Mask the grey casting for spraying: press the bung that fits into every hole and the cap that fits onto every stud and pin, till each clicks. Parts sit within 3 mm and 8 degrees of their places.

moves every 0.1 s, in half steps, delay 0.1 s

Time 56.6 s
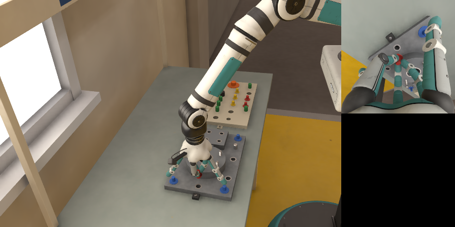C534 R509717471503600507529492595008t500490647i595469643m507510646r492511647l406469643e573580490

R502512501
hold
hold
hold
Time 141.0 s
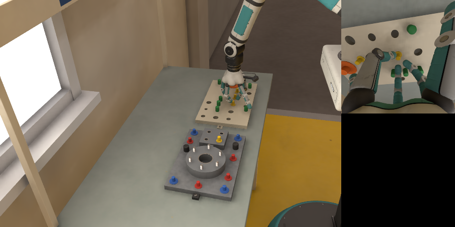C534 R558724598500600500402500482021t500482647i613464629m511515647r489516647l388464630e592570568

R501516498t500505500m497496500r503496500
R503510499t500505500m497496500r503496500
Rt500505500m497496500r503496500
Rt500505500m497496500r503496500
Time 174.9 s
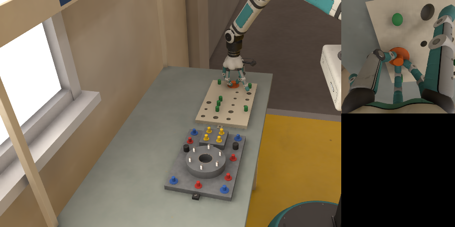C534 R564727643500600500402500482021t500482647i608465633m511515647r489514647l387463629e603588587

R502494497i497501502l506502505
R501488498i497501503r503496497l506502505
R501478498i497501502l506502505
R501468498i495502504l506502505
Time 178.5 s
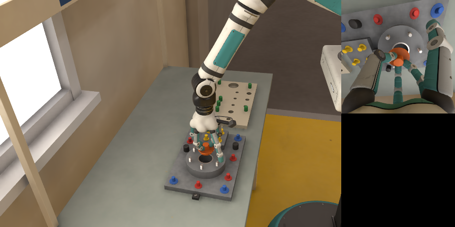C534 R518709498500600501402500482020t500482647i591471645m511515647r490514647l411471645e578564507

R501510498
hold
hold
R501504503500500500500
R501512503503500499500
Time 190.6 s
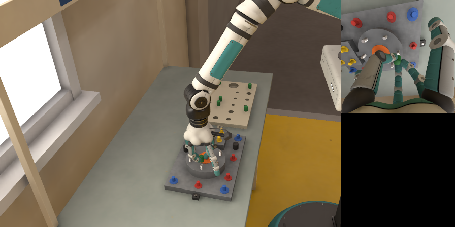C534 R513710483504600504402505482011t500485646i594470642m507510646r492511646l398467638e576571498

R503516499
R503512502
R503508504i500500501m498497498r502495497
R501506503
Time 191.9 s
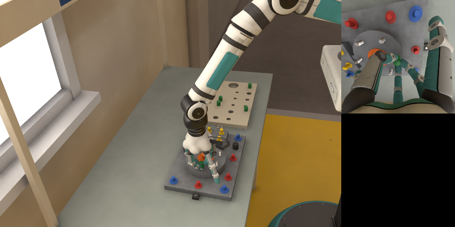C534 R513717483506600505402507482009t500486646i594469643m506509646r493511646l399467639e573576497

R503512502i496501502
R502512501l504502502
R503514502i496501502l504502502
R503514504l504502502
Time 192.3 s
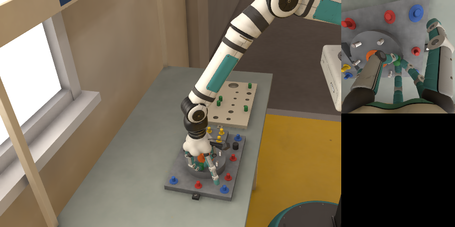C534 R513718483506600505402507482009t500486646i591470644m506508645r493510645l405469642e572578497

Rm491487491r509485490l505502502
R503504504
R503498504
R503494504
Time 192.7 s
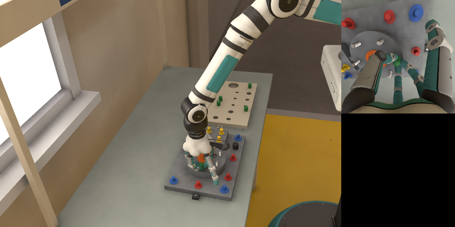C534 R513718483506600505402507482009t500485646i589471645m506508645r493510645l410471644e572578497

R503490504
R503490504
hold
hold
R503494504t500511494m496493496r505492495
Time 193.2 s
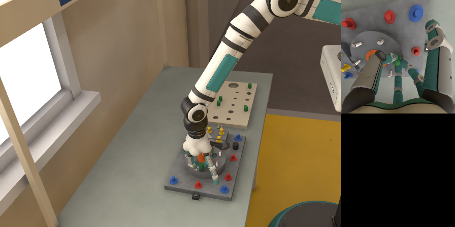C534 R513718483506600505402507482009t500485646i589471645m506509646r493511646l410471644e573577497

R503498504t500499500m500499500r500499500
Rm500501500r500501500
R503494502m500501500r499501500
R503484502t500500499m500501499
R503474504t500499499i502500499m500501499r499501499l499499499
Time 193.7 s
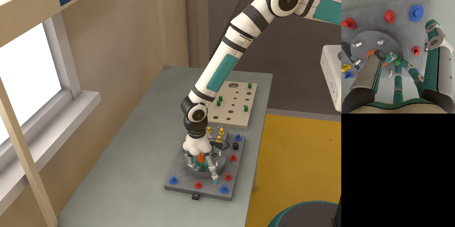C534 R513717483506600505402507482014t500483646i589471645m507511647r492513646l410471644e573576497

R508460511t500495499i503499499m503504499r497503499l497499499
R518452526t500491500i512496493m508510499r494507500l487496493
R532462553499500502500t500492501i513496492m507510501r494508501l485495491
R546480578t500496501i516495489m505507501l487496492
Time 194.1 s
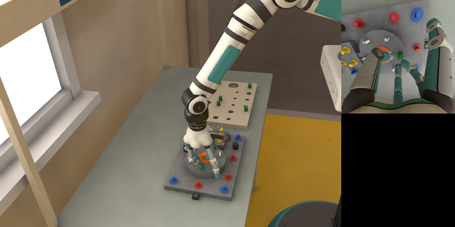C534 R515709487506600505402506482026t500477646i596469642m511516645r488516645l403469641e577568501

R552492591497500501500i512496491l489496491
R552498591i509497493l492497493
R552500591499500502500i505498495
R555498590i503499497
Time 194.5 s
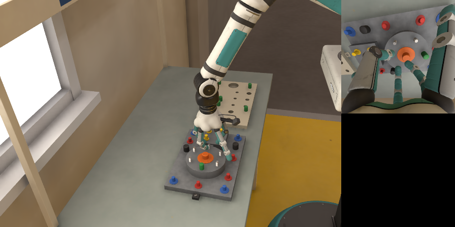C534 R526708506504600503402505482035t500474647i611464631m515521646r485521646l392465633e580560512

R555496590
R555498590500500500500i504499496
R552500591499500502500i504499496
R552498591
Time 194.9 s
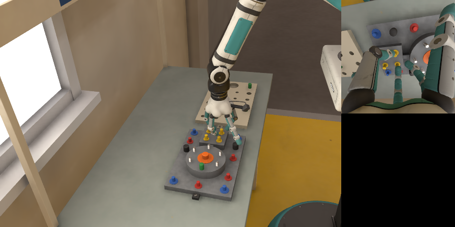C534 R537708526503600503402504482035t500474647i610464632m515521646r485521646l391465633e584555523

R552498591
R553498589499502502500
R553498589
R554498592
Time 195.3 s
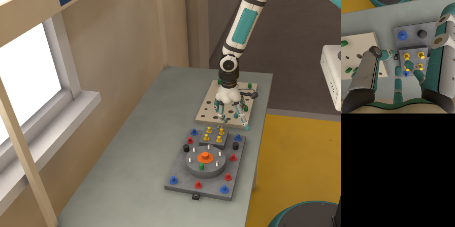C534 R548708545502600501402502482035t500474647i610464631m515521646r485521646l391465633e589552535

R554498592500500500500
R552498591
R553500589501500503500
R552502587
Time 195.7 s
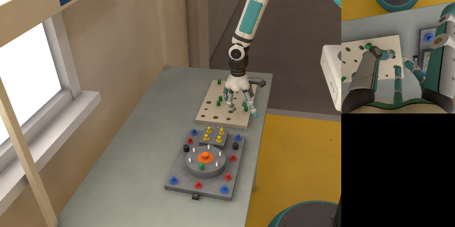C534 R559708565501600501402501482035t500474647i610464631m515521646r485521646l391465633e595552548

R550508583500500500500
R542520572500500500500
R528536548
R515546522500500500500
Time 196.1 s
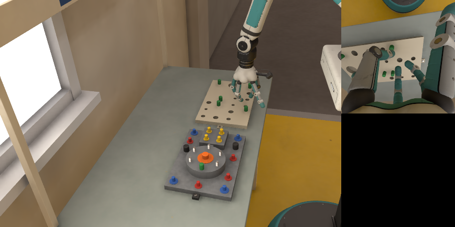C534 R569711582500600500402500482035t500474647i610464631m515521646r485521646l391465633e599555559

R507538508
R503524502
R503510499
hold
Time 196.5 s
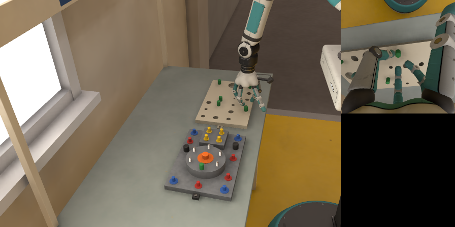C534 R570719584500600500402500482035t500474647i610464631m515521646r485521646l391465633e596560563

R501498498
hold
hold
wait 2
R501500498
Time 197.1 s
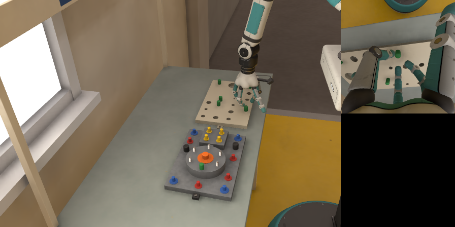C534 R570719584500600500402500482035t500474647i610464631m515521646r485521646l391465633e596560562

hold
hold
hold
R503512499t500504500i502499498m499498500r502498500l496499496
R503524499t500505500m498496500r502496500
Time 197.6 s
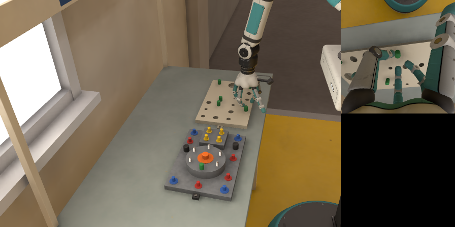C534 R570719584500600500402500482035t500475647i610464631m515521646r485521646l391465633e596561563

R502528501t500505500r502496500
R502524501t500505500m497496500r503496500
R503516499t500505500m497497500r503496500
R503510499t500505500m497497500r503496500
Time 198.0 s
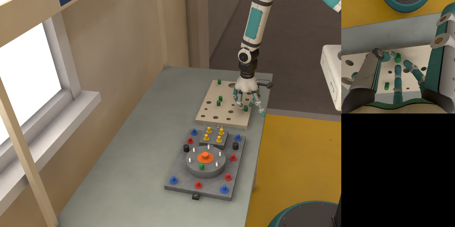C534 R570725584500600500402500482024t500481647i611464631m512517646r488517647l391465633e593566565

Rt500505500m497496500r503496500
Rt500505500m497496500r503496500
Rt500505500m497496500r503496500
Rt500502499m500499499r501499499
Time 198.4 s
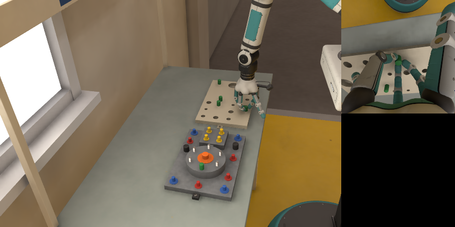C534 R570726584500600500402500482015t500486647i611464631m509513647r491513647l391465633e593566565

Rt500505496i501500499m498497497r502497497l497499498
R501496498t500506496i497501502m497496497r503496497l501500501
R501486498i495502504l504501503
R500464496i495502504l506502505
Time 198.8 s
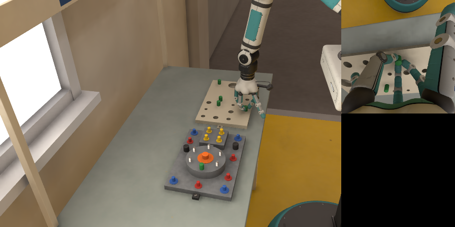C534 R570726584500600500402500482013t500487646i608465634m509513646r491512646l391464632e593565565

R496440491i497501502l505502504
R482424474l506502504
R468420455
R454434435i503499498l505502503
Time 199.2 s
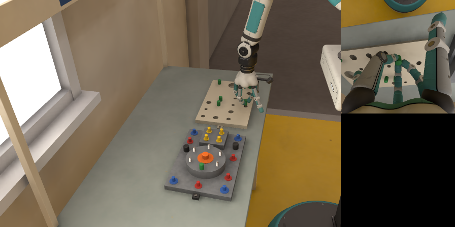C534 R567713580500600500402500482013t500487646i599468641m509513646r491512647l398467638e598554555

R443454422l505502503
R438476415m498496498l506502503
R437488412
R437496412
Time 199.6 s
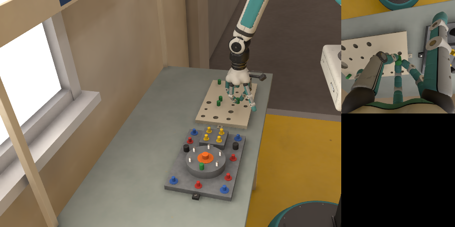C534 R554704563501600500402501482013t500487646i602467639m509512646r491512647l404469642e594550542

R437498412
R437500412
R436500414
R436498414
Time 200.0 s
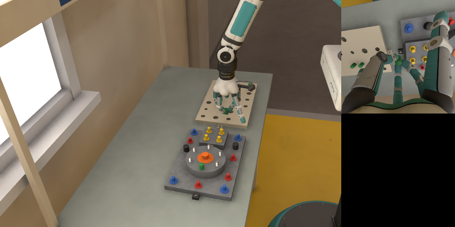C534 R540704543501600501402501482012t500487646i602467638m509512646r491512646l406470642e588553530

R436498414
R437498412
R436498414
R436498414
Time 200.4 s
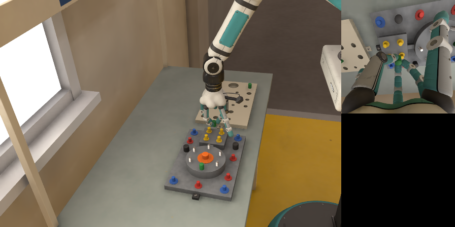C534 R525704524501600500402501482012t500487646i602467638m509512646r491512646l406470642e582558520

R438500415
R438502417
R443504422
R452506434
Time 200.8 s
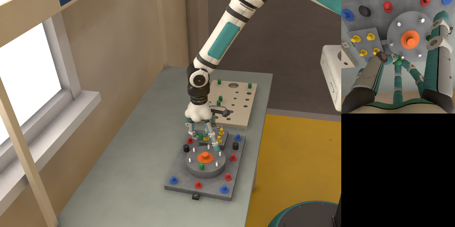C534 R511705505501600500402501482012t500487646i602467638m509512646r491512646l406470642e577565510

R463510447
R477512467
R488512484
R496506495
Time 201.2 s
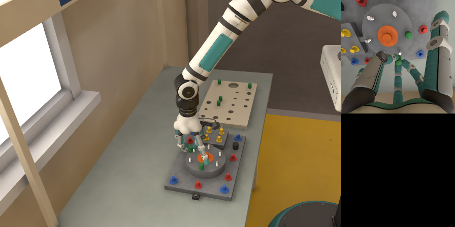C534 R504707495501600500402501482012t500487646i602467638m509512646r491512646l406470642e574571506

hold
hold
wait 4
R503496504
hold
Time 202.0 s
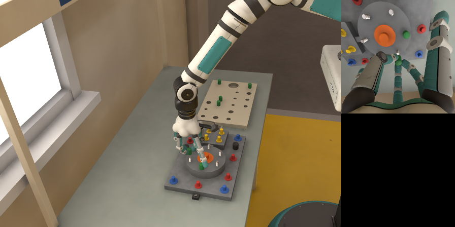C534 R503708494500600500402500482012t500487646i602467638m509512646r491512646l406470642e574572506

R503498502
Rr504496498l501500501
R503504502501500503500
R503510502501500507500
R506516501
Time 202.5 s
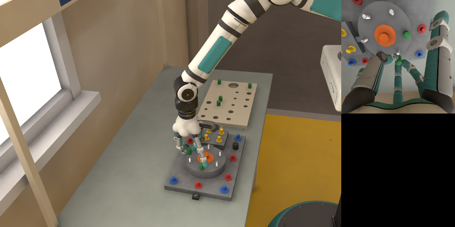C534 R503709495499600500402499482012t500487646i602467638m509512646r492512647l407470643e574572505

R503516502
R502514501499500502500
R502510501t500503499m498498499r502497498l498499499
R503506502i502499499l496499498
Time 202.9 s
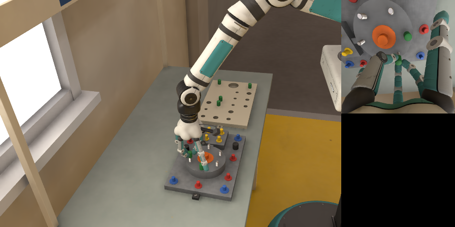C534 R503712494497600500402497482012t500487646i602467638m509512646r492512647l407470643e573573505

R503504502t500504498i502499498l495499497
R502502501r502498498
hold
hold
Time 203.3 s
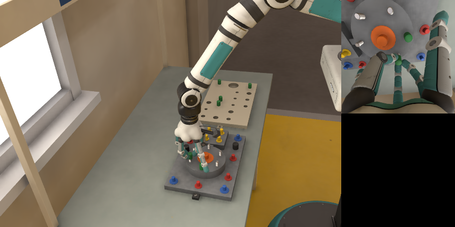C534 R504714494497600500402497482013t500487647i601467639m509513647r491512647l402469641e572574505

Ri505499496m498497498r503497498l499499499
hold
R501502503t500507496m496494496r505494496l498499499
R501508503t500512493i504499497m494490494r507491494l501500501
